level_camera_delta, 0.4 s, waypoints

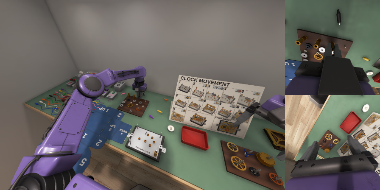R 340 274 133, 0 100 0, -44 0 90, 94. L -21 498 565, 0 100 0, 94 0 -34, 11. Base. Head 20 40. Camera 547, 0 65 76, 100 0 0

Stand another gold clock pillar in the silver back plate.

R500500500 L499447490500500500489 B500500500
